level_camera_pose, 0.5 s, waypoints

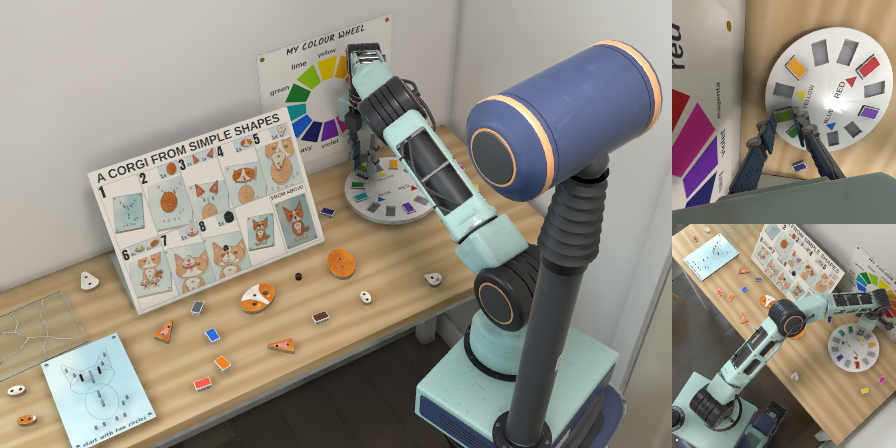R 35 1263 1485, 0 100 0, 81 0 -58, 29. Base. Camera 1314, -2 70 71, 100 2 0
R509816621500600500581500442029 B500500500

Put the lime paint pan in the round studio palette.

R509818621500600500582500442024
